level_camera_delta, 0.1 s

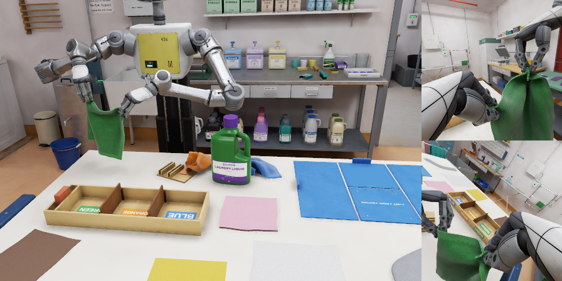R -539 410 1456, 10 99 -4, 21 -6 -98, 1, tips 16 37 135, 22 54 136, 7 53 136, -11 51 132. L -407 479 1463, -64 77 -3, 33 31 89, 0, tips 17 -42 136, 25 -57 136, 6 -55 136, -11 -51 132. Base. Camera 746, -1 40 92, 100 4 0

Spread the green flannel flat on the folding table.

R483527507500523490499t503525491i499487494m499491496r500501500 L496465491488520482500t503473489i497515494m500507496r500499500
